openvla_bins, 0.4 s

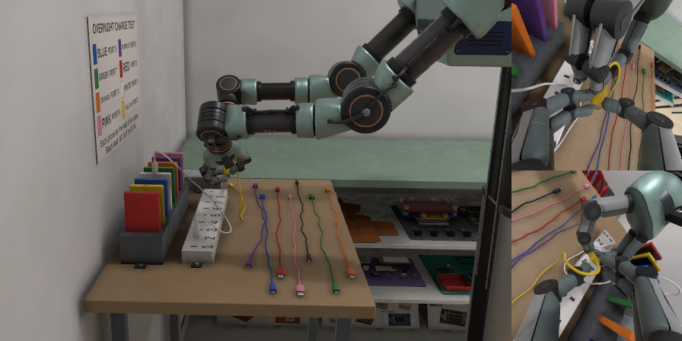R -82 -17 1423, -5 84 -54, -64 -44 -63, 15, tips 0 -16 145, 12 15 147, -12 16 147. L -69 12 1408, 8 48 87, 92 -38 12, 10, tips 0 15 129, 12 -12 130, -12 -12 131. Base. Camera 1398, 1 -96 -27

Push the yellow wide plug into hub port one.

129 131 127 128 128 128 0 128 133 128 128 124 128 128 124 128 128 128 128 128 128 128 0 128 129 129 128 127 129 128 126 129 128 128 128
